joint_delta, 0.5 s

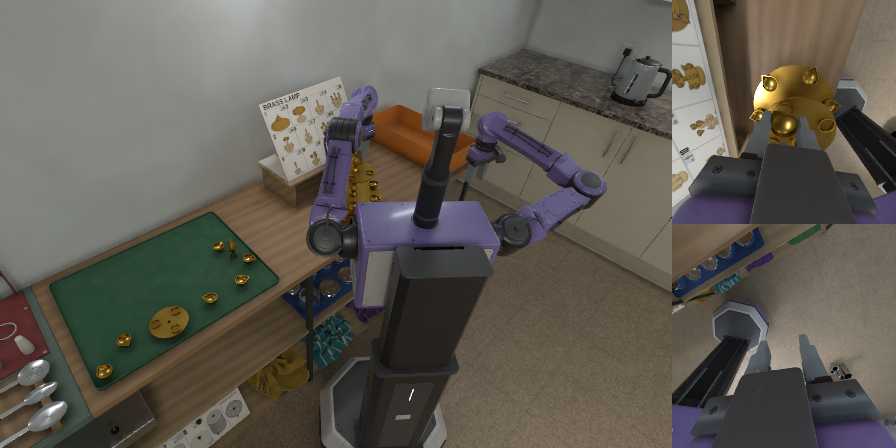R joints 118 68 78 109 -31 -125 60, 456 -309 1029, 0 0 -100, 42 -91 0, 42. L joints 134 -10 14 55 25 -93 -10, 614 89 1041, 1 0 -100, -82 -57 -1, 36. Torso joints 697. Base. Camera -675 296 1832, 74 -8 -67, -7 -100 4

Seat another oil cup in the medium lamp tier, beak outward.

L494498497526488535486464 B500500500
